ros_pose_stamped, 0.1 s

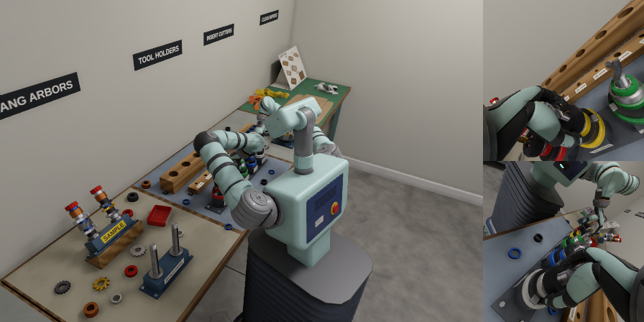R 554 -363 130, 1 0 -100, -32 95 0, 53, tips 13 7 105, 20 72 105, 5 72 105. L 471 -73 130, 0 0 -100, -87 -49 0, 53, tips 13 -6 105, 20 -73 106, 5 -72 106. Base. Camera -392 842 1002, 55 -63 -55, -72 -69 6
right_pose: {position: {x: 0.5539, y: -0.3629, z: 0.1296}, orientation: {x: -0.162, y: 0.987, z: 0.002, w: 0.003}}
right_gripper: {position: 0.0526}
right_thumb: {thumb_x: 0.0128, thumb_y: 0.0065, thumb_z: 0.1046}
right_index: {index_x: 0.0197, index_y: 0.0718, index_z: 0.1052}
right_middle: {middle_x: 0.0049, middle_y: 0.0716, middle_z: 0.1052}
left_pose: {position: {x: 0.4711, y: -0.0731, z: 0.1303}, orientation: {x: -0.862, y: 0.506, z: -0.002, w: 0.000}}
left_gripper: {position: 0.0535}
left_thumb: {thumb_x: 0.0129, thumb_y: -0.0064, thumb_z: 0.1047}
left_index: {index_x: 0.0202, index_y: -0.0725, index_z: 0.1060}
left_middle: {middle_x: 0.0054, middle_y: -0.0724, middle_z: 0.1056}
base: {forward: 0.0000, left: 0.0000, turn_left: 0.000}

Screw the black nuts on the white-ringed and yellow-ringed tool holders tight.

right_pose: {position: {x: 0.5536, y: -0.3632, z: 0.1294}, orientation: {x: -0.160, y: 0.987, z: 0.002, w: 0.003}}
right_gripper: {position: 0.0507}
right_thumb: {thumb_x: 0.0128, thumb_y: 0.0092, thumb_z: 0.1046}
right_index: {index_x: 0.0197, index_y: 0.0693, index_z: 0.1052}
right_middle: {middle_x: 0.0049, middle_y: 0.0692, middle_z: 0.1052}
left_pose: {position: {x: 0.4711, y: -0.0733, z: 0.1300}, orientation: {x: -0.861, y: 0.508, z: -0.001, w: 0.001}}
left_gripper: {position: 0.0522}
left_thumb: {thumb_x: 0.0129, thumb_y: -0.0085, thumb_z: 0.1047}
left_index: {index_x: 0.0202, index_y: -0.0716, index_z: 0.1059}
left_middle: {middle_x: 0.0054, middle_y: -0.0700, middle_z: 0.1056}
base: {forward: 0.0001, left: -0.0001, turn_left: 0.000}
